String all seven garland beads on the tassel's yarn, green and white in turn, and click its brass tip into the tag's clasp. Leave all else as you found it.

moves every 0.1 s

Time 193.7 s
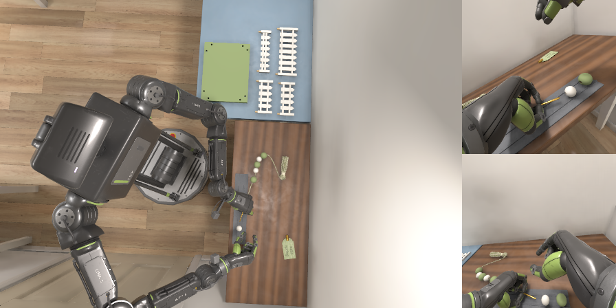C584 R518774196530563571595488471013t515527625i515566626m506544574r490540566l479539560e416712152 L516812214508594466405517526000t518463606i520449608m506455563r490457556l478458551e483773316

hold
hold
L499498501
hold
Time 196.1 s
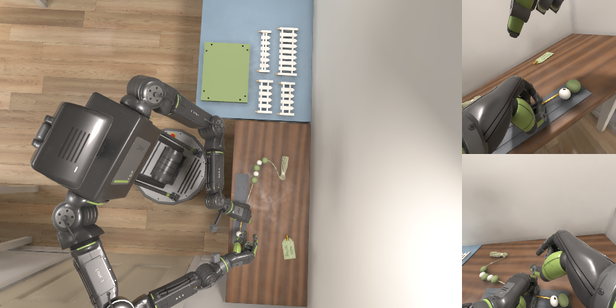C584 R518774196530563571595488471013t515527625i515566626m506544574r490540566l479539560e416712152 L514813204509595469404517521000t520463606i520449607m506455563r490457556l478458551e481773303

L498498496
hold
hold
hold
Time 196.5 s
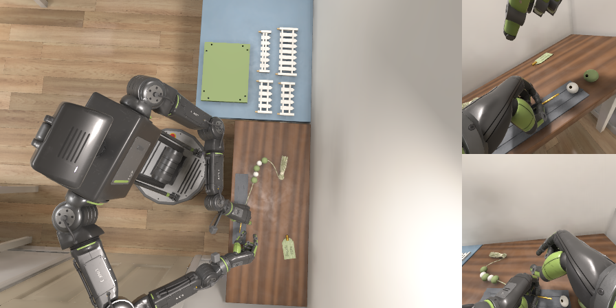C584 R518774196530564571595488471013t515527625i515566626m506544574r490540566l479539560e416712152 L514812204510594469404517521000t520463606i520449607m506455563r490457556l478458551e480773302

hold
hold
hold
hold
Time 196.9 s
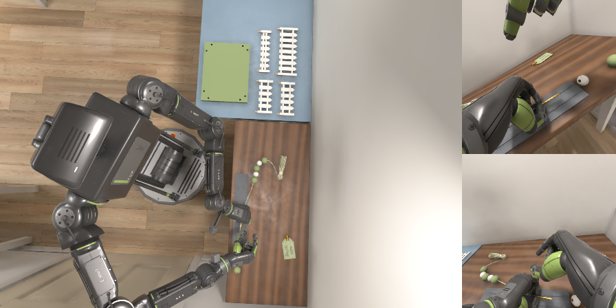C584 R518774196530563571595488471013t515527625i515566626m506544574r490540566l479539560e416712152 L514812204510594469404517521000t520463606i520449607m506455563r490457556l478458551e480773302

hold
Lt500491496
hold
hold
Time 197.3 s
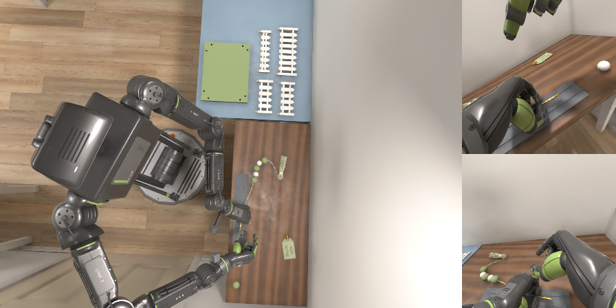C584 R518774196530563571595488471013t515527625i515566626m506544574r490540566l479539560e416712152 L514812204510594469404517521000t520463606i520449607m506455563r490457556l478458551e480773302

hold
hold
hold
hold
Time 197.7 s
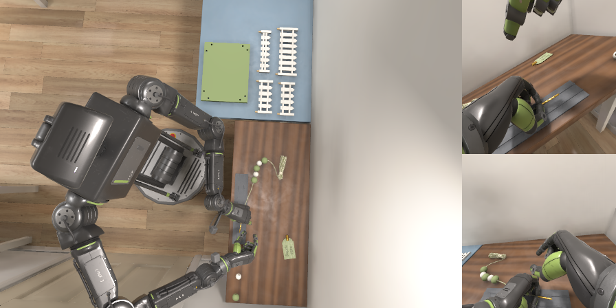C584 R518774196530563571595488471013t515527625i515566626m506544574r490540566l479539560e416712152 L514812204510594469404517521000t520463606i520449607m506455563r490457556l478458551e480773302

hold
hold
hold
hold
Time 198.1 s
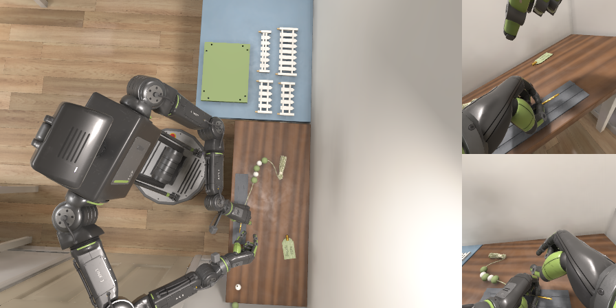C584 R518774196530563571595488471013t515527625i515566626m506544574r490540566l479539560e416712152 L514812204510594469404517521000t520463606i520449607m506455563r490457556l478458551e480773302

hold
hold
hold
Lt499492496
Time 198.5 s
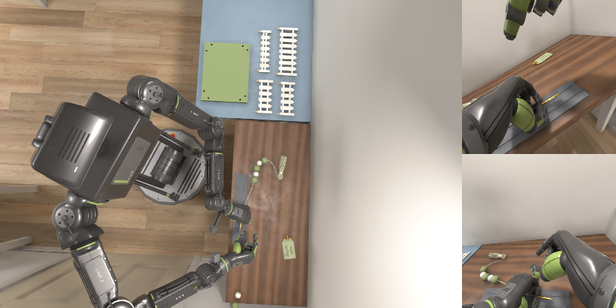C584 R518774196530563571595488471013t515527625i515566626m506544574r490540566l479539560e416712152 L514812204510594469404517521000t520463606i520449607m506455563r490457556l478458551e480773302

hold
hold
hold
hold
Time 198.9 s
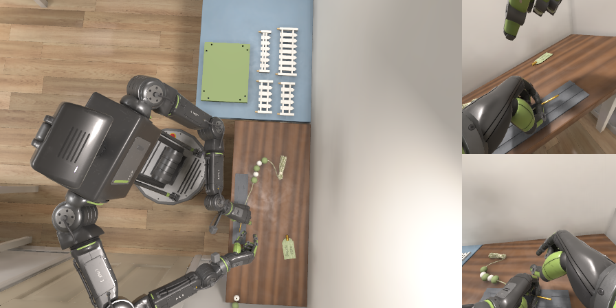C584 R518774196530563571595488471013t515527625i515566626m506544574r490540566l479539560e416712152 L514812204510594469404517521000t519463606i520449608m506455563r490457556l478458551e480773302

hold
hold
hold
hold
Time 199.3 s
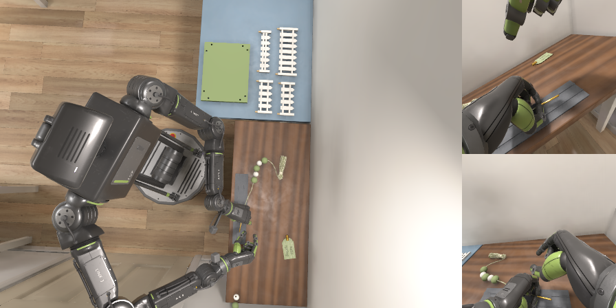C584 R518774196530563571595488471013t515527625i515566626m506544574r490540566l479539560e416712152 L514812204510594469404517521000t518463606i520449608m506455563r490457556l478458551e480773302

hold
hold
hold
hold
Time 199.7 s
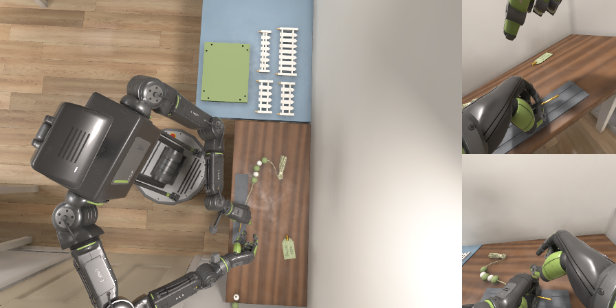C584 R518774196530563571595488471013t515527625i515566626m506544574r490540566l479539560e416712152 L514812204510594469404517521000t518463606i520449608m506455563r490457556l478458551e480773302

hold
hold
hold
R497500494492499501500t500495500i500505500 L499488505
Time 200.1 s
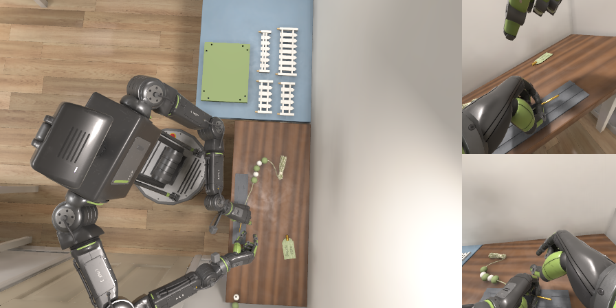C584 R518775196530565570595488471013t515527625i515567626m506544574r490540566l479539560e416712152 L514812204509595469404517521000t518463606i520449608m506455563r490457556l478458551e480773302

R495501486485498502500t500492500i500508500 L500477509499500500500
R495501483483497502500 L504473514497501500500
R495502483482497502500i500504499 L508474519495502500500e513494523
R495502483482497501500 L516478525492503501500
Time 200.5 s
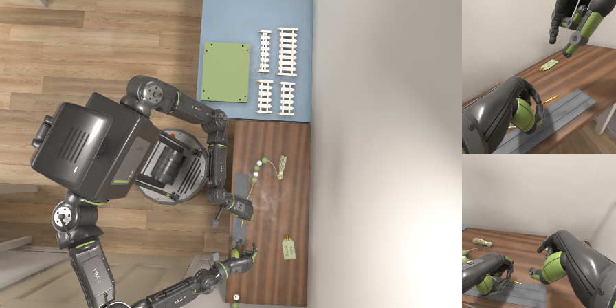C584 R516776187525582552596483479024t515520625i515574625m506544574r490540566l479539560e418702153 L516801210509592463404518522000t518463606i520449608m506455563r490457556l478458551e484771309

R495502484483497502500t500499500 L522482530488505501500
R494503484483497502500 L525485533485506501500
R494502484482497502500 L526485534484506502500
R494503484482497502500 L525486533485506502500
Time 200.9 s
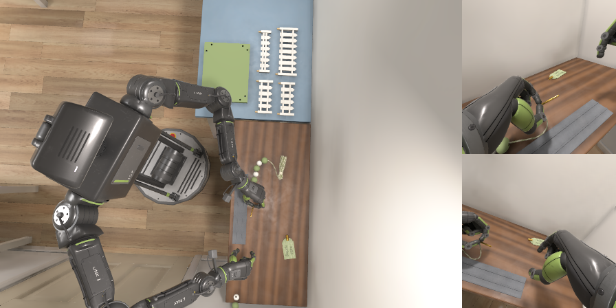C584 R514779179521593530598482489025t515519625i515575625m506544574r490540566l479539560e419694155 L528794224503582443406521526000t518463606i520449608m506455563r490457556l478458551e487768331

R495503483483498501500 L526486532485506501500e505482544
R495504483483498501500 L526488532485507501500
R494504483483497502500e504493505 L526487531485507502500
R494503483483497502500e502496503 L522488528486505502500
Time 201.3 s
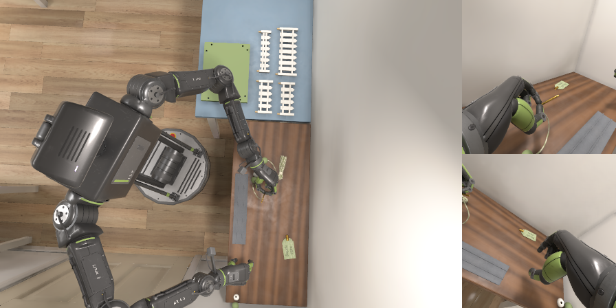C584 R511781170518598505598482497025t515519625i515575625m506544574r490540566l479539560e420690157 L539788237495568426408526530000t518463606i520449608m506455563r490457556l478458551e489760349

R493504483482497502500e502500501 L518490523489504501500
R494504483482497502500e502500501 L509494513494502500500
R494505483483497502500e502503500 L503496504
R494505483483497502500e501505499
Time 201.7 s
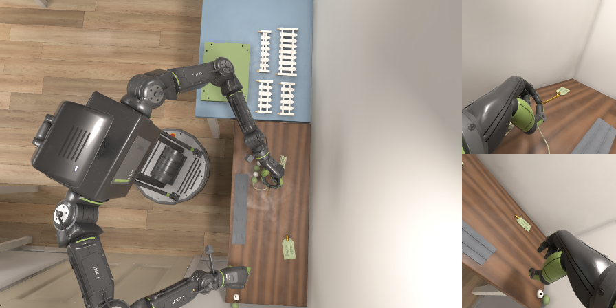C584 R509783161515597480599486506025t515519625i515575625m506544574r490540566l479539560e420690157 L543785241493562421409528530000t518463606i520449608m506455563r490457556l478458551e490755355

R494505482483498501500e499508497
R493506483483498501500e498510496
R493505483483497502500e499512496
R494505483483497502500e498515495 L498499500
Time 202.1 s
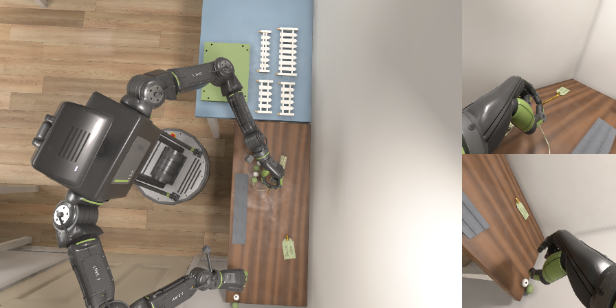C584 R507786152514589456599491514025t515519625i515575625m506544574r490540566l479539560e419694155 L543785241493562422409528530000t518463606i520449608m506455563r490457556l478458551e490755355

R494506482483497501500e498517495
R494509480482497502500e499518496
R495511480483497502500e499522496
R496515480486498501500e497528495
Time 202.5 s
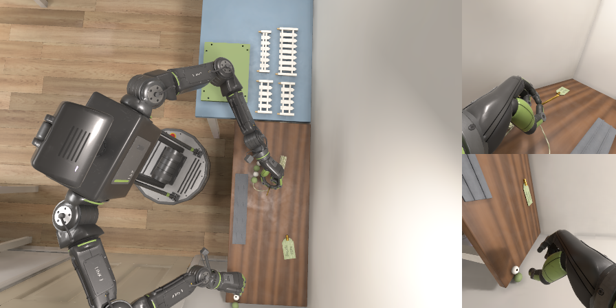C584 R505790143514575435598498519025t515519625i515575625m506544574r490540566l479539560e418702153 L543786241493562422409528530000t518463606i520449608m506455563r490457556l478458551e490755355

R497519480489499500500e495531495
R499521482494499500500e496531497 Le500500499
R500521485498499500500e498527499
R502519488e500524501
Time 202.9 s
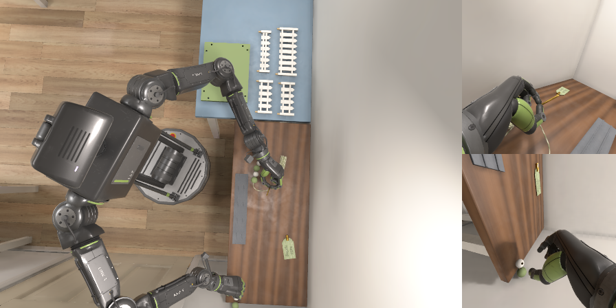C584 R505800135515570430598500521025t515519625i515575625m506544574r490540566l479539560e416714152 L543786241493562422409528530000t518463606i520449608m506455563r490457556l478458551e490755355

R502517491e498525501
R500510495
hold
R499498500
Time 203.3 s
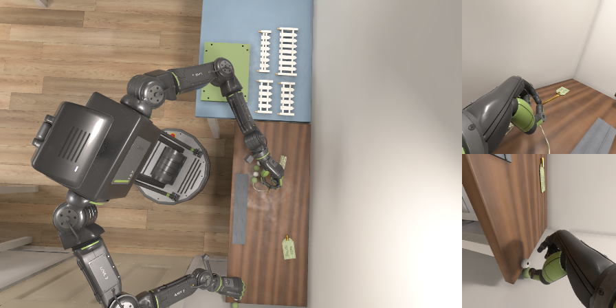C584 R505804133515570430598500521025t515519625i515575625m506544574r490540566l479539560e415721152 L543786241493562422409528530000t518463606i520449608m506455563r490457556l478458551e490755355

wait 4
R499498500
R499498499 L498499500
hold
hold
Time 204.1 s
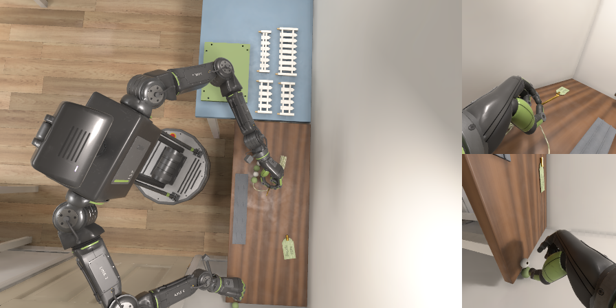C584 R505804132515570430598500521025t515519625i515575625m506544574r490540566l479539560e415721152 L543786241493562422409528530000t518463606i520449608m506455563r490457556l478458551e490755354

hold
hold
Lt499492496
hold
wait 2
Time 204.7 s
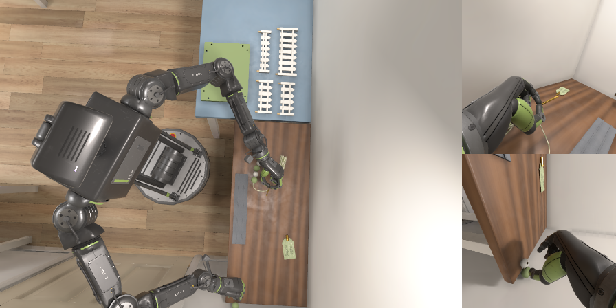C584 R505804132515570430598500521025t515519625i515575625m506544574r490540566l479539560e415721152 L543786241493562422409528530000t517463606i520449608m506455563r490457556l478458551e490755354

hold
hold
R500506496
R500514491499500500500
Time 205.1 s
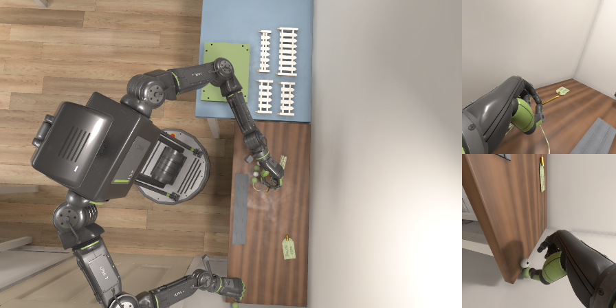C584 R505805131515570430598500521025t515519625i515575625m506544574r490540566l479539560e415722152 L543786241493562422409528530000t517463606i520449608m506455563r490457556l478458551e490755354

R500515489
R501512490
R501510491
R500508492
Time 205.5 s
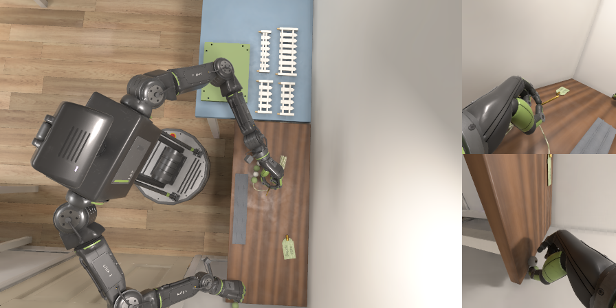C584 R506811127515569429598500521025t515519625i515575625m506544574r490540566l479539560e416727153 L543786241493562422409528530000t517463606i520449608m506455563r490457556l478458551e490755354

R500503495
hold
hold
hold
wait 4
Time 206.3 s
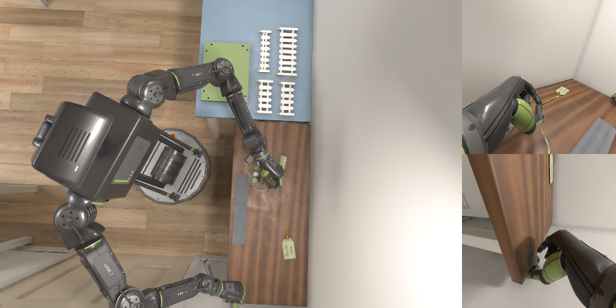C584 R506812125515569429598500521025t515519625i515575625m506544574r490540566l479539560e417728154 L543786241493562422409528530000t517463606i520449608m506455563r490457556l478458551e490755355

hold
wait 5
R499500500t500506499i500496500
hold
Rt500505500i500496500
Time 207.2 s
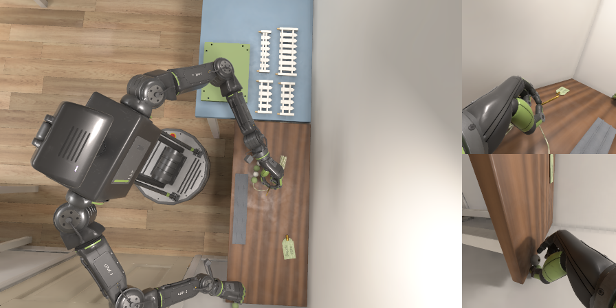C584 R506813125515569429598500521019t515524624i515571625m506544574r490540566l479539560e417729154 L543786241493562422409528530000t517463606i520449608m506455563r490457556l478458551e490755354

R500499501t500503500i500496500 Lt502492496
Rt500503500i500496500
Rt500504500i500496500
Ri500496500
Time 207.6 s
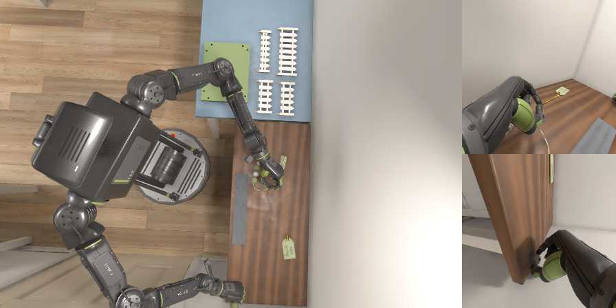C584 R506813125515569429598500521013t515528624i515567625m506544574r490540566l479539560e417729154 L543786241493562422409528530000t518463606i520449608m506455563r490457556l478458551e490755354

Rt500503500i500496500
Rt500504500i500498500
Rt500503499i500497499m500500499
Rt501506498i501493498m500500497r500500497l500500498
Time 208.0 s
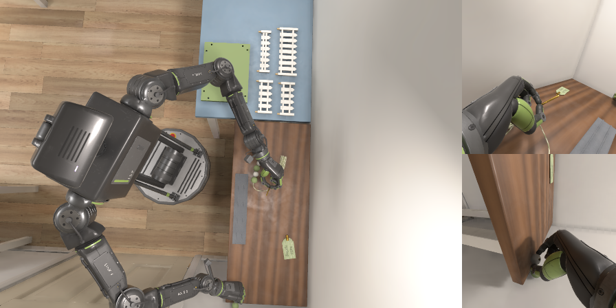C584 R506813125515569429598500521011t515529624i515566625m506544574r490540566l479539559e417729154 L543786241493562422409528530000t518463606i520449608m506455563r490457556l478458551e490755354

R499499500
Rt501507499m500500497r500500497l501500497
Rm500500497r500500497
Rm500500497l501501498
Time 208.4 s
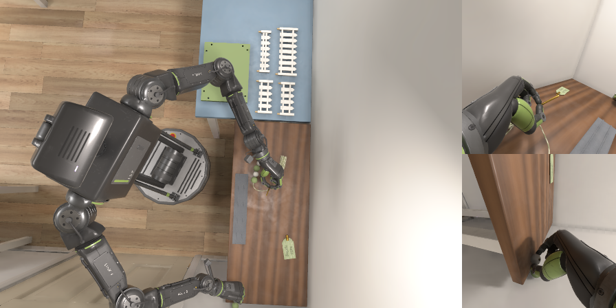C584 R506813125515569429598500521010t515529624i515565625m507544570r491540562l479539556e417729154 L543786241493562422409528530000t518463606i520449608m506455563r490457556l478458551e490755354

Rm500500497r500500497l500500498
R499497501
R498488504m500500497r499501498l500500498
R497479508
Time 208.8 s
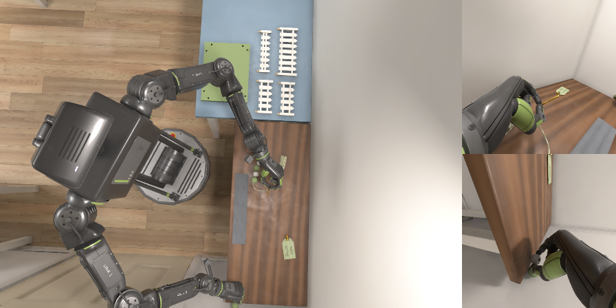C584 R506810126515569429598500521010t515529624i515565625m507544566r490541559l479539554e416727153 L543786241493562422409528530000t518463606i520449608m506455563r490457556l478458551e490755354

R497474512501501500500e497479495 L499498500
R499473516503501500500m500501499r500501499l500501499e501476497
R504476525508501499500
R508480534514502498500
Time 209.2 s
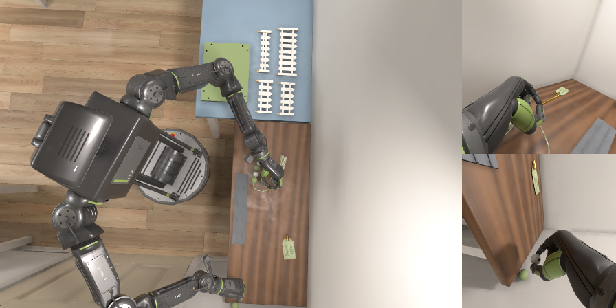C584 R507799136515575436598497519011t515529624i515565625m507545565r490542558l478541553e415718151 L543785241493562422409528530000t518463606i520449608m506455563r490457556l478458551e490755354

R510482539517503497500
R511483541517503497500
R511484541518503497500e508490504 Le501501499
R511484541518503497500e509490504
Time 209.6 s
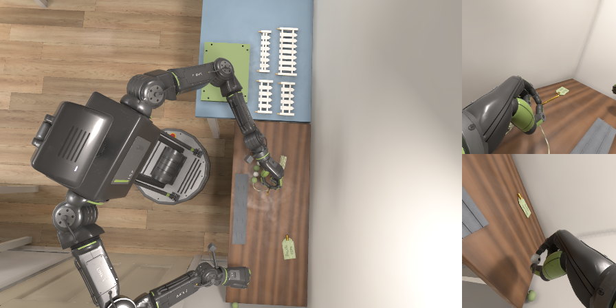C584 R512793154516589457599488512011t515529624i515565625m507545565r490542558l478541553e417713152 L543786241493562422409528530000t518463606i520449608m506455563r490457556l478458551e490755354

R510484541518503497500
R511484541518503497500
R510485541518503497500
R510486540518503497500
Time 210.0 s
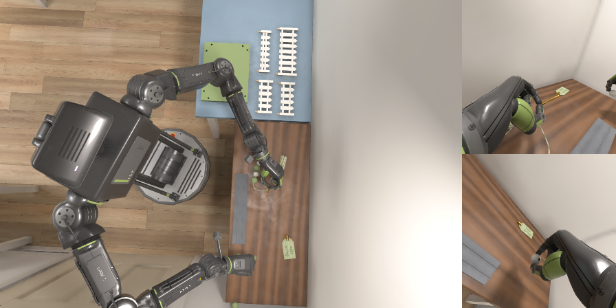C584 R517786173519597482598482503011t515529624i515565625m507545565r490542558l478541553e420712153 L543785241493562422409528530000t518463606i520449608m506455563r490457556l478458551e490755354

R510486540518503497500e510500505
R510485540518503497500
R511484540518502497500
R510486540518502497500
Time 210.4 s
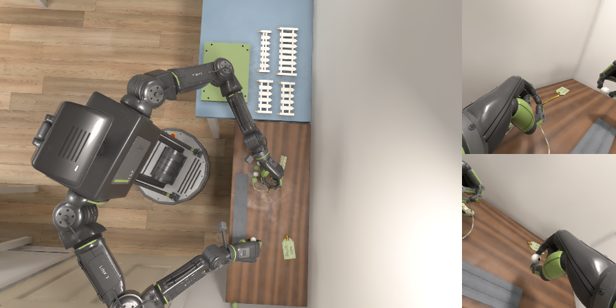C584 R523780192522597508597478494011t515529624i515565625m507545565r490542558l478541553e423713155 L543786241493562422409528530000t518463606i520449608m506455563r490457556l478458551e490755354

R510486540518503497500
R510487541518503497500e511511508
R510487541518503497500e512512509
R510486540517503496500e512516510
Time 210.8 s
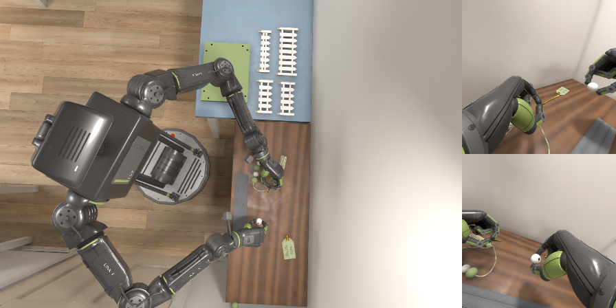C584 R528775211527590533596477483011t515529624i515565625m507545565r490542558l478541553e428718159 L543786241493562422409528530000t518463606i520449608m506455563r490457556l478458551e490755354

R509489539516503497500e510519510
R510491536515502497500e511519512 L499498499499500500500
R509499528510501498500 L499498495498500501500
R507505519504501499500 L499497492497500503500
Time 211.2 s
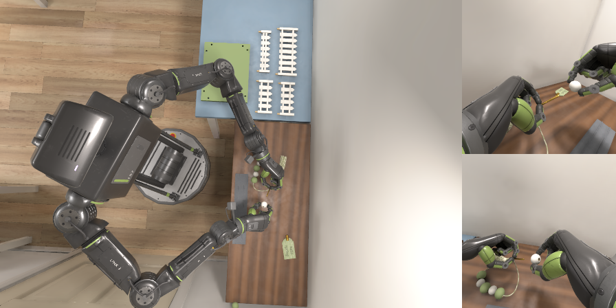C584 R533772226531582548595478476011t515529624i515565625m507545565r490542558l478541553e432725164 L543785240492560420408527529000t518463606i520449608m506455563r490457556l478458551e490756354

R503505509 L498497494497500502500
hold
hold
hold
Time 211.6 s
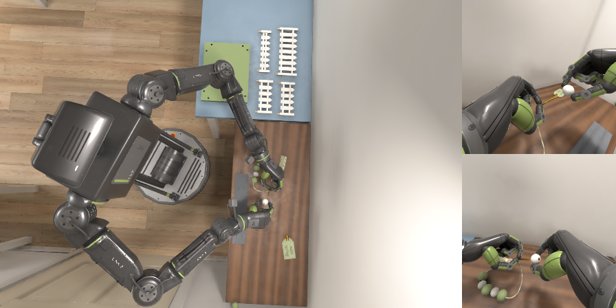C584 R533773228532582548594478475011t515529624i515565625m507545565r490542558l478541553e434728165 L543785239492558419408527529000t518463606i520449608m506455563r490457556l478458551e490756353

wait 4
R498499499 L499499500
hold
hold
hold
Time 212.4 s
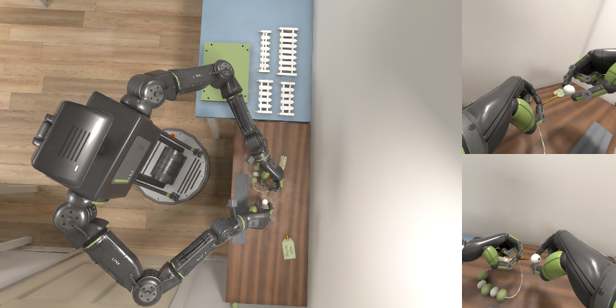C584 R533774227532582548594478475011t515529624i515565625m507545565r490542558l478541553e434728165 L543785239492558419408527529000t518463606i520449608m506455563r490457556l478458551e490756353

L498496497500502499500
L498493494499503498500
L498494496499502498500
hold
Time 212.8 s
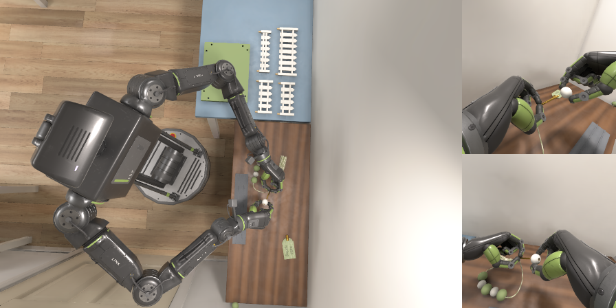C584 R533774227532582548594478475011t515529624i515565625m507545565r490542558l478541553e434728165 L543783237490558419409529531000t518463606i520449608m506455563r490457556l478458551e491755352

hold
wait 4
L498499499
L498499498
hold
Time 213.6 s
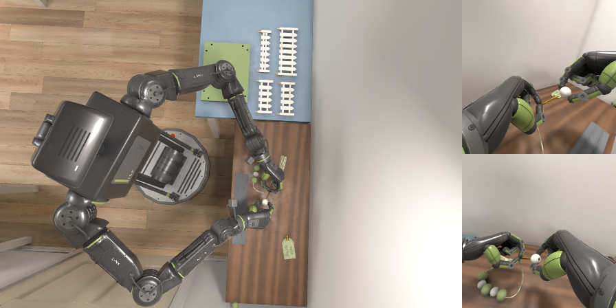C584 R533774227532582548594478475011t515529624i515565625m507545565r490542558l478541553e434728165 L542783237490558419409529531000t518463606i520449608m506455563r490457556l478458551e491755352

hold
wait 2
L498497499
L497496498501501500500
L497496497
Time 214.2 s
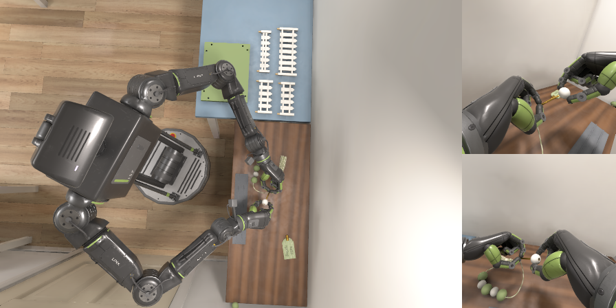C584 R533774227532582548594478475011t515529624i515565625m507545565r490542558l478541553e434728165 L542783236490558419410529532000t518463606i520449608m506455563r490457556l478458551e492755352

L497496497
L496496496
L496496496
L496496496
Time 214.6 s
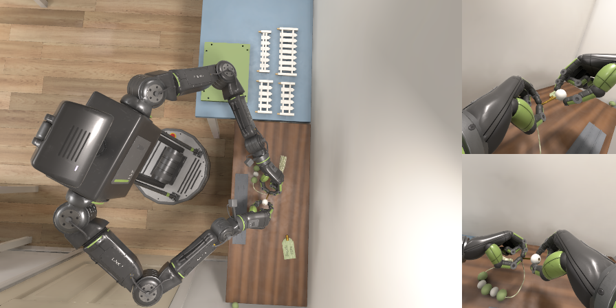C584 R533774227532582548594478475011t515529624i515565625m507545565r490542558l478541553e434728165 L541781235490558419410528532000t518463606i520449608m506455563r490457556l478458551e492755351

L496495496
L496495496
L497496496
L497496496
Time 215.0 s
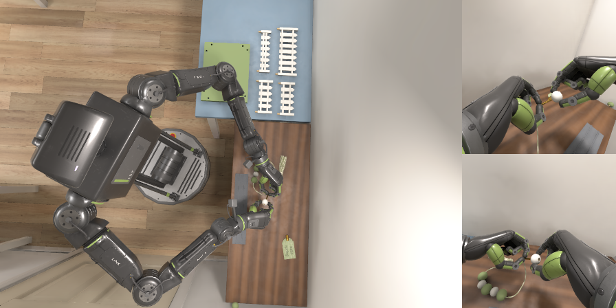C584 R533774227532582548594478475011t515529624i515565625m507545565r490542558l478541553e434728165 L540780233489558419410528532000t518463606i520449608m506455563r490457556l478458551e492755350

L496495495
L496495495
L496495496
L497496497
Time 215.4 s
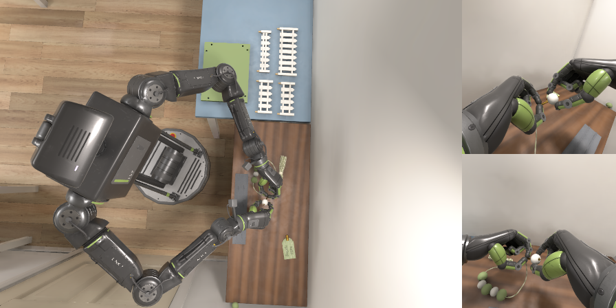C584 R533774227532582548594478475011t515529624i515565625m507545565r490542558l478541553e434728165 L539778231490558419410528532000t518463606i520449608m506455563r490457556l478458551e492756349

hold
hold
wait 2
Rt501506498i500496499
Rt500502500i500499500
